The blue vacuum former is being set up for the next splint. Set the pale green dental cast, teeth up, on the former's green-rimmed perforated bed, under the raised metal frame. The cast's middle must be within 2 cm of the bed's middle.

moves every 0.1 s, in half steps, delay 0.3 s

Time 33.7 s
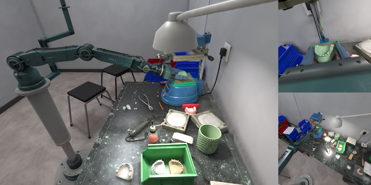C533 R560596432596529502502500400066

R500500500500500500540
R500500500500500500540
R500500500500500500540
R500500500500500500540
R500500500500500500521
hold
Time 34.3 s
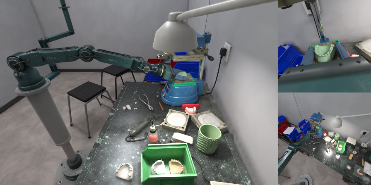C533 R560596432596529502502500400078

R498500499
R491500498
R481496499
R465494500
R454492499
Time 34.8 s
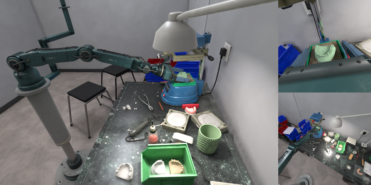C533 R559596432596529502502500400110

R443490498
R433488499
R425484499
R416482500501500502500
R410478498
